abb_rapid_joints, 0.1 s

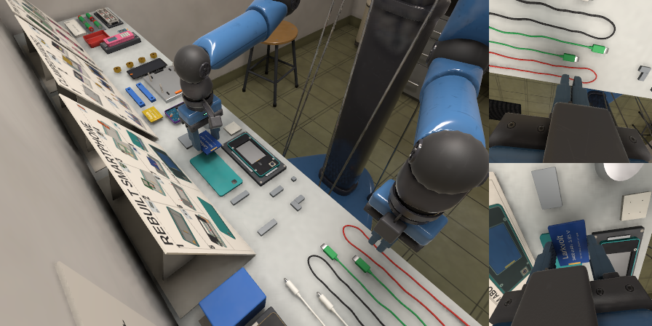R joints -13 5 86 0 -91 101, 458 -131 59, 0 -1 -100, -100 -3 0, 50. L joints 21 -5 108 0 -103 -21, 381 332 117, 0 0 -100, 0 -100 0, 7. Torso joints 786. Base. Camera 694 349 605, -38 -50 -78, -78 63 -2
T_ROB_R: MoveAbsJ [-12.9,4.9,86.5,-0.5,-91.1,101.1], vmax, fine, tool0;
T_ROB_R: g_MoveTo 50.1;
T_ROB_L: MoveAbsJ [21.0,-5.1,108.1,-0.1,-103.1,-21.0], vmax, fine, tool0;
T_ROB_L: g_MoveTo 6.6;
Set_torso [786.3];
Set_base [0.0,0.0,0.0];

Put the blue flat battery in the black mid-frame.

T_ROB_R: MoveAbsJ [-19.3,2.4,89.6,0.3,-91.8,108.4], vmax, fine, tool0;
T_ROB_R: g_MoveTo 45.3;
T_ROB_L: MoveAbsJ [21.0,-5.2,108.2,0.0,-103.1,-21.0], vmax, fine, tool0;
T_ROB_L: g_MoveTo 8.3;
Set_base [-0.1,0.1,0.0];
